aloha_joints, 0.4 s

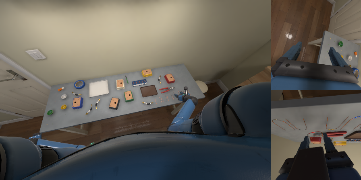R joints 53 2 81 35 -57 107, 444 -523 63, 66 -8 -75, -6 99 -16, 50. L joints 70 -6 113 0 -72 -150, 230 629 174, 20 54 -82, 95 9 29, 94. Torso joints 801. Base. Head -11 60. Camera 95 -13 910, 49 -10 -87, -19 -98 0
[1.221, -0.111, 1.975, -0.003, -1.251, -2.612, 1.00, 0.929, 0.038, 1.413, 0.612, -0.993, 1.873, 0.53, 0.801, 0.000, 0.000, 0.000, -0.193, 1.048]

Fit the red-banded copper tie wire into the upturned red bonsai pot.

[1.221, -0.111, 1.975, -0.002, -1.251, -2.612, 1.00, 0.751, -0.016, 1.630, 0.194, -1.012, 1.863, 0.53, 0.801, 0.000, 0.000, 0.000, -0.193, 1.046]
